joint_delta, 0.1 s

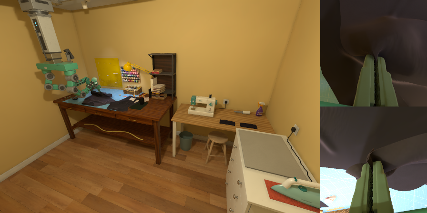R joints -10 -19 53 81 132 128 143, 476 -165 175, 23 0 -97, -1 100 0, 3. L joints -29 -22 83 44 136 113 -9, 471 11 175, 23 0 -97, 1 -100 0, 3. Torso joints 529. Base. Camera -1279 -2077 958, 83 36 -42, 38 -92 -3

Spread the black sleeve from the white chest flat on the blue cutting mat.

R498421502550488533484502 L482427510542504535502501 T492 B500500500
